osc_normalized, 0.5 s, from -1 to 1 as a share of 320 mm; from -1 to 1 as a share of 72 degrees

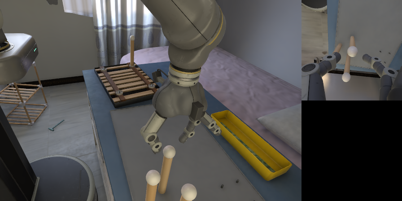R 558 -388 1024, 0 0 -100, 98 22 0, 55, tips 0 -40 176, 30 125 156, 0 38 178, -30 124 157. Base. Camera 406 -676 1366, 25 78 -57, 96 -25 7

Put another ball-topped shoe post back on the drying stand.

[0.007, 0.001, -0.097, 0.001, 0.000, 0.008, 0.44, 0.000, 0.021, 0.000, 0.000, 0.000, 0.000, 0.000, -0.022, 0.000, 0.000, 0.000, 0.000, 0.000, 0.000, 0.000]
